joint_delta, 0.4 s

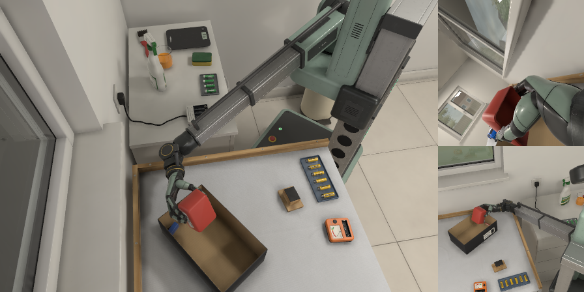R joints -74 75 226 226 101 -69 -18, 83 910 184, -100 4 6, 4 100 5, 79, tips 16 2 125, 21 97 126, 4 95 125, -12 95 122. Torso joints 624. Camera -247 1229 1129, 34 -47 -81, -81 -58 0

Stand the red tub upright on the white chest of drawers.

R502503499499498499503485t501543494i500482502m500487500r500493501
